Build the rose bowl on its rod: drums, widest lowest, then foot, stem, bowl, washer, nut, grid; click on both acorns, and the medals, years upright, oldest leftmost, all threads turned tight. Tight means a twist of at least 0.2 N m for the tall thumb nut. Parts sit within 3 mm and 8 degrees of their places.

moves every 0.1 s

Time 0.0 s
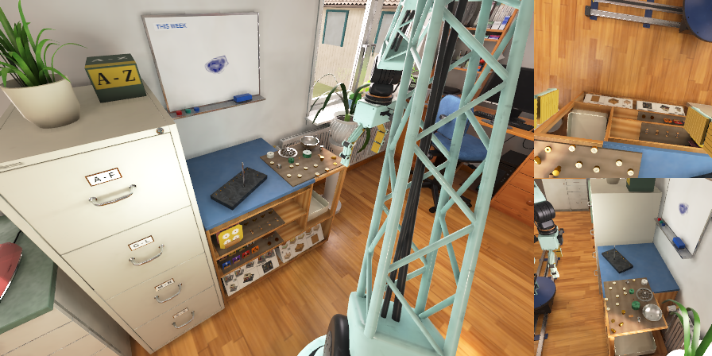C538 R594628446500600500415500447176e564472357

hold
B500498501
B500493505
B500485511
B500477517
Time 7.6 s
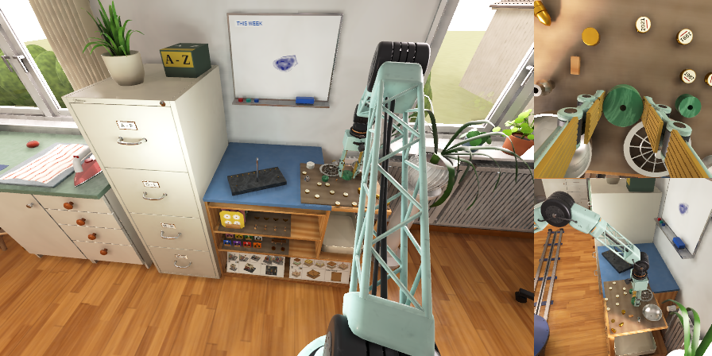C538 R607685499500600502401500516057e579534407

R449466497499504500500
R443471497498504500500
R439477497498505501500
R438480497498505501500
R437481497499505501500
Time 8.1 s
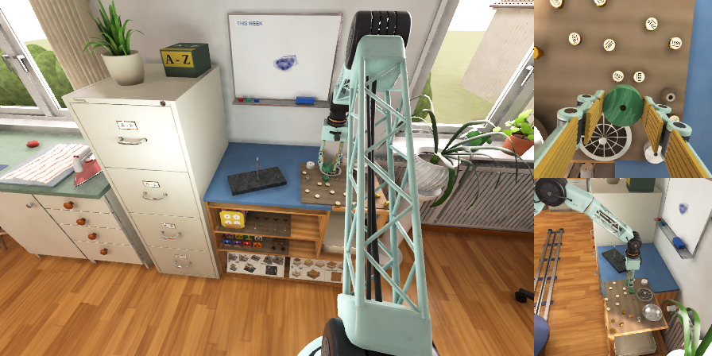C538 R576671498501600501403501524057e560519403

R437482497499504501500
R437482497499504501500
R437482497499505502500
R437482497499505502500
R437481497499505501500
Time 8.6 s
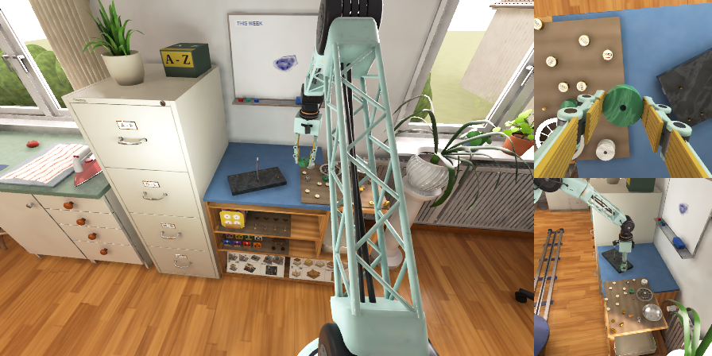C538 R543661497501600501406501533057e540510400

R437482497499505501500
R438482497499504501500
R438482497500504501500
R437482497500505502500
R437482497500505502500
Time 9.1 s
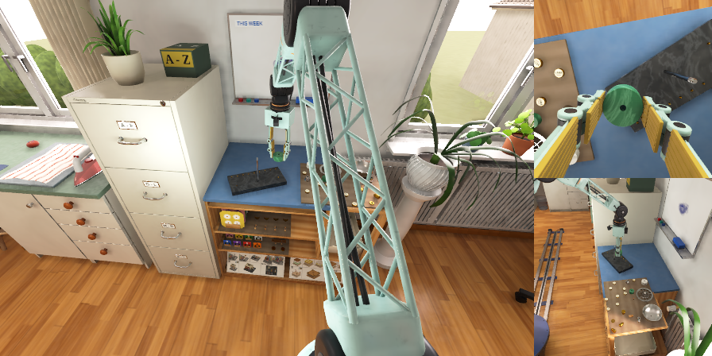C538 R509652496501600501409500541057e521505396

R439484498499504501500
R444487498499504501500
R453491498500504501500
R470498499
R485503499500501502500
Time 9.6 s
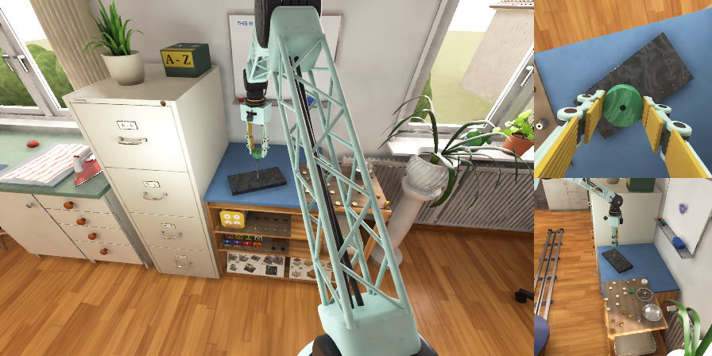C538 R486648495501600500412501547057e506505394

R495505500
hold
hold
hold
hold
R500501500
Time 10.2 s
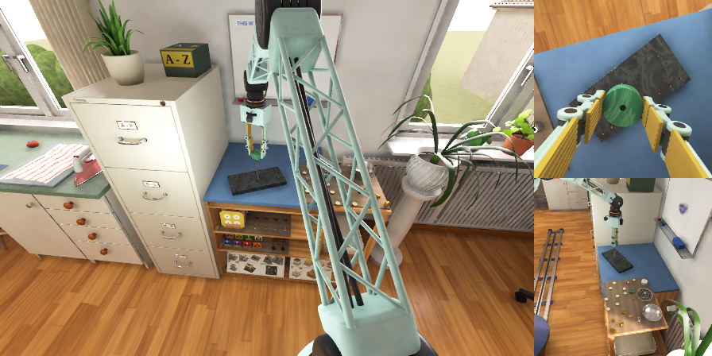C538 R485649495500600500412500547057e506506394

R500503500
R500505500
R500505500
R500504500
R500503500
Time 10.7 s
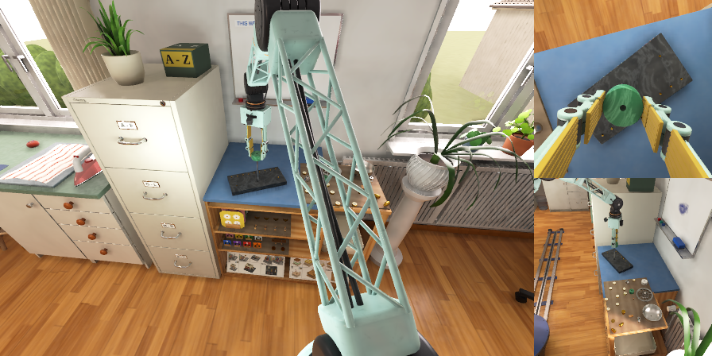C538 R485651495500600500412500547057e506507395

hold
hold
hold
R500509500
R500520500
R500532500
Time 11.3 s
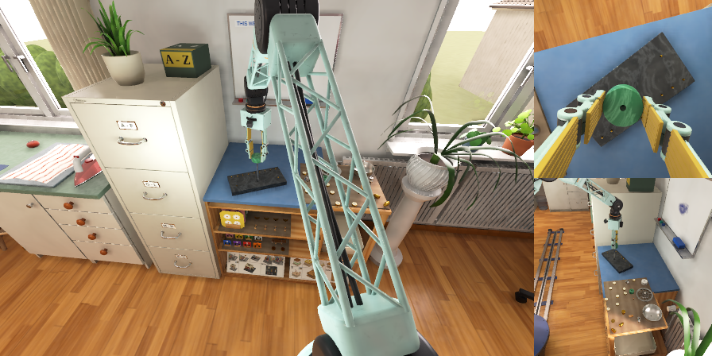C538 R485656495500600500412500547057e506509397

R500536500
R500539501
R500541501
R500540500
R500540500
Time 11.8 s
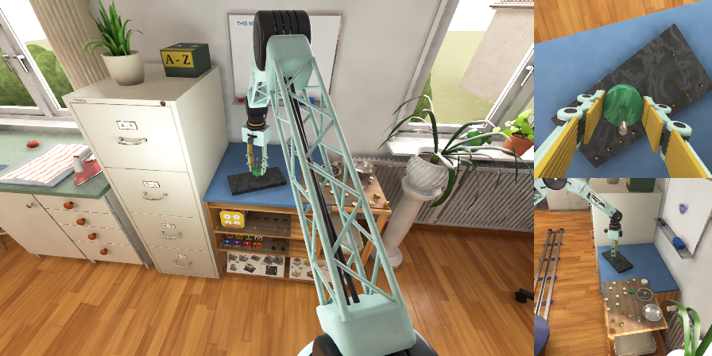C538 R485677495500600500412500547057e504520403

R500534501
R500528501
R500516500
R500508500
hold
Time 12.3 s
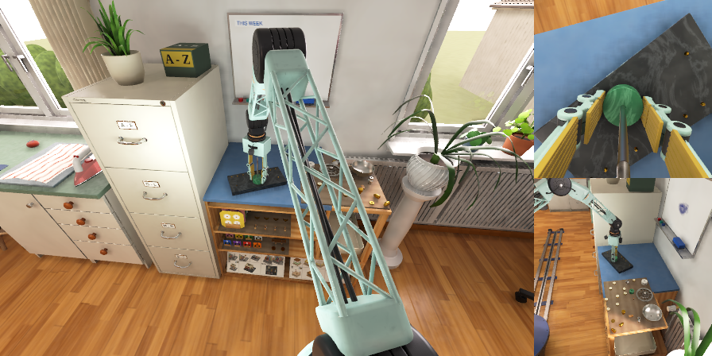C538 R485689495500600500412500547057e504527408

hold
hold
R500499500
hold
hold
hold
R500500500500500500514
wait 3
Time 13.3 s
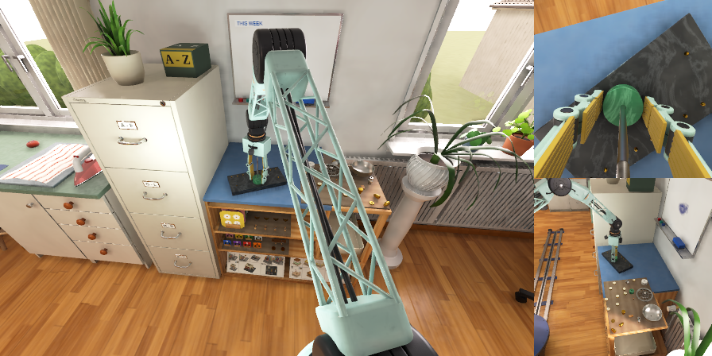C538 R485689495500600500412500547070e504527408

hold
hold
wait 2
R500491500
R501482501
R505475503
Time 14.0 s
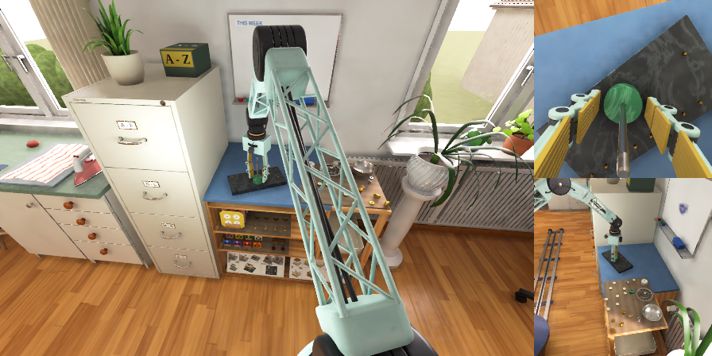C538 R485687495500600500412500547071e504525406

R512477507500500500493
R529483515
R545490524
R556498530
R559502532
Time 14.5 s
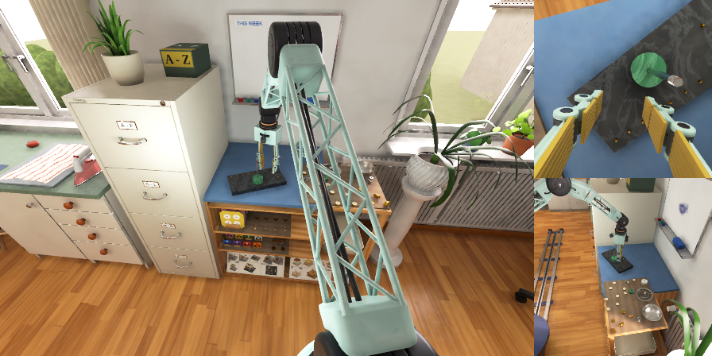C538 R502678504500600500412500547064e515525408

R561505532
R561505532
R560506532
R560506532
R560507532
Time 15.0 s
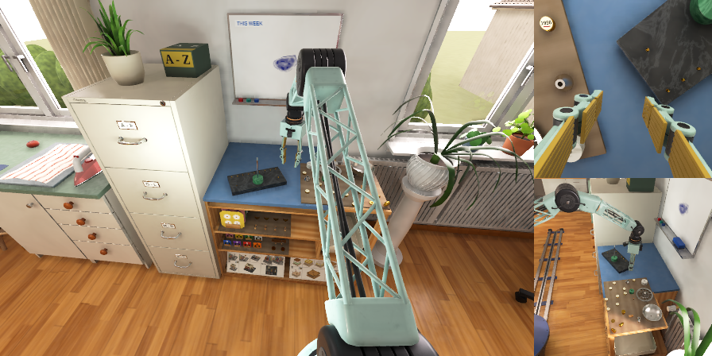C538 R534680521499600499412499547064e534541417

R560508532
R558511531
R553513529
R539516521
R524516513
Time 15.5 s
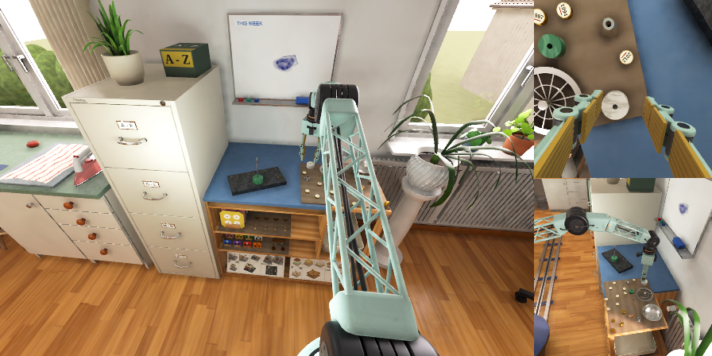C538 R561684534498600498412499547064e551566424

R510510507
hold
R500500501
hold
hold
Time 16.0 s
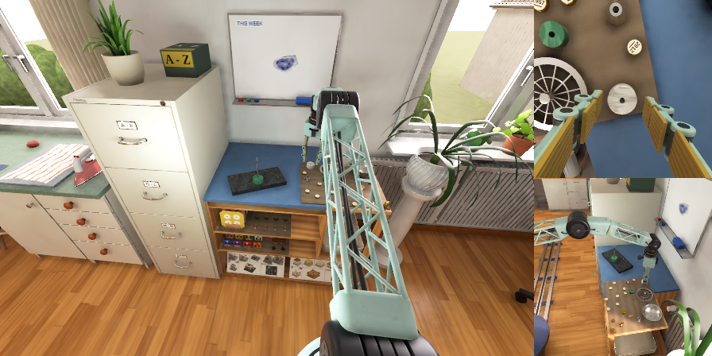C538 R565688537499600500412500547064e552569425

hold
hold
R499499501
hold
hold
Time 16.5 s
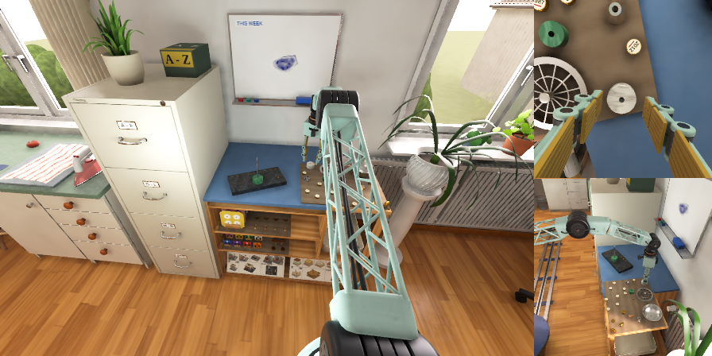C538 R565687537500600500412500547064e552568425

hold
R501506498
R501512497
R501516498
R500515499
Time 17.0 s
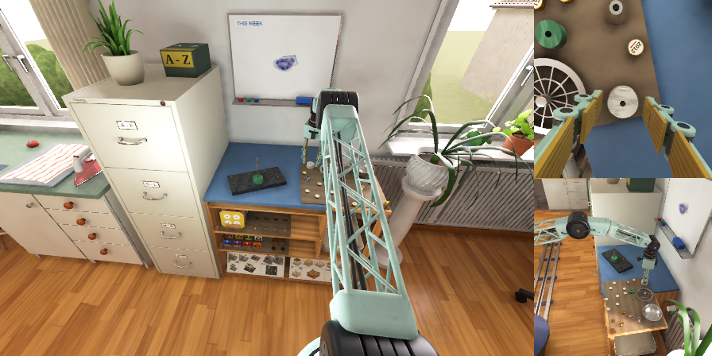C538 R565692536500600500412500547064e552570425

R500510500
R500505500
R500502500
R500501500500500500472
hold
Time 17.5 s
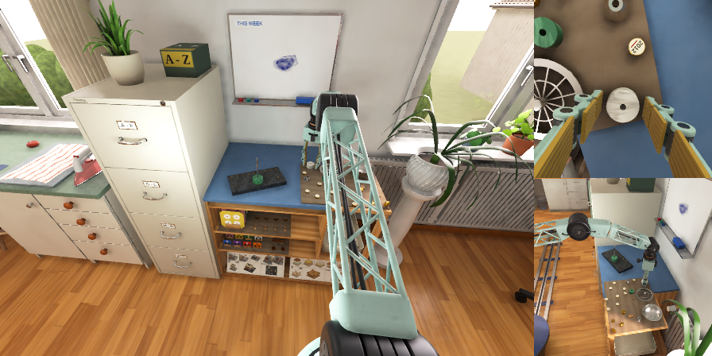C538 R565695536500600500412500547064e552571425

hold
hold
hold
hold
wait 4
R500501499
